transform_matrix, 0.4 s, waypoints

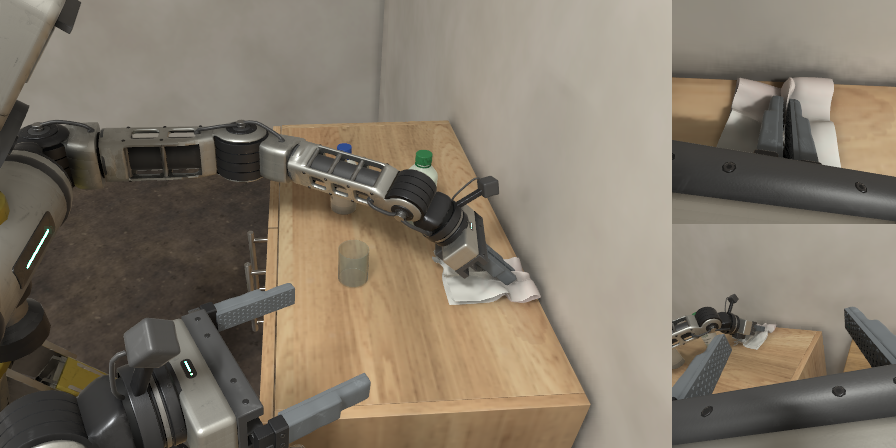R 447 -241 250, 88 47 -7, 47 -88 1, 110. L 755 82 17, 75 -15 -64, -20 -98 0, 5. Camera 443 -560 610, 5 80 -60, 100 -7 0
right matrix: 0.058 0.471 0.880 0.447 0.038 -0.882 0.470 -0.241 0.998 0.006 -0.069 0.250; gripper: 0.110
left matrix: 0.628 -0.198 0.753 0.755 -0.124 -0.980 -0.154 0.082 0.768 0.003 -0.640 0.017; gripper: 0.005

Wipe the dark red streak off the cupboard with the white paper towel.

right matrix: 0.059 0.471 0.880 0.448 0.037 -0.882 0.470 -0.241 0.998 0.005 -0.070 0.249
left matrix: 0.598 -0.253 0.760 0.758 -0.154 -0.967 -0.201 0.034 0.786 0.003 -0.618 0.012
